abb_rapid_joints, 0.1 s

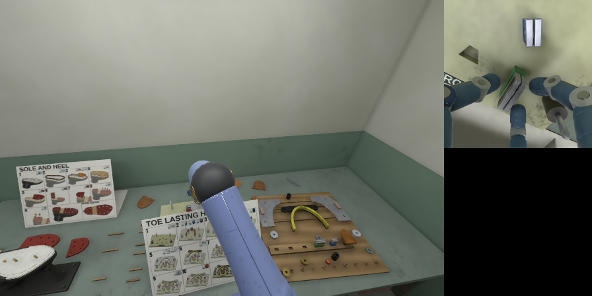R joints -25 48 -12 93 13 40 93, 552 142 51, 2 -1 -100, 7 -100 1, 33, tips 0 -30 146, 18 12 146, -19 11 145. Torso joints 585. Base. Camera 28 137 808, 82 -14 -56, -16 -99 0
MoveAbsJ [-25.3,47.9,-12.4,92.8,13.4,39.8,92.7], vmax, fine, tool0;
g_MoveTo 32.8;
Set_thumb [0.0,-29.6,146.4];
Set_index [18.3,11.6,145.9];
Set_middle [-18.9,11.1,145.3];
Set_torso [584.8];
Set_base [0.0,0.0,0.0];

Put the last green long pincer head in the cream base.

MoveAbsJ [-25.4,47.3,-12.6,92.9,13.3,40.2,92.8], vmax, fine, tool0;
g_MoveTo 35.7;
Set_thumb [0.0,-27.3,146.5];
Set_index [21.9,13.0,146.4];
Set_middle [-21.8,12.0,145.8];
Set_base [0.1,0.0,0.0];
